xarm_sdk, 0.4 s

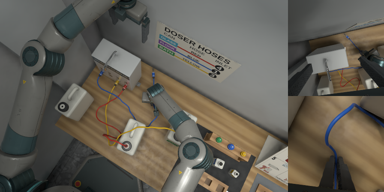R 655 36 813, 1 0 -100, -48 88 -1, 9. L 753 241 1263, 0 0 -100, 0 -100 0, 128. Camera 422 -56 2000, 20 13 -97, 57 -82 0
right.set_servo_cartesian([655.2, 35.6, 813.0, -179.4, 0.5, -151.1])
right.set_gripper_position(63)
left.set_servo_cartesian([753.1, 241.4, 1263.0, 179.9, 0.1, 0.1])
left.set_gripper_position(850)

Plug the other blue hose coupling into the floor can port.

right.set_servo_cartesian([635.9, 42.5, 813.1, -179.5, 0.0, -172.8])
right.set_gripper_position(64)
left.set_servo_cartesian([753.3, 241.0, 1262.9, 180.0, 0.1, 0.1])
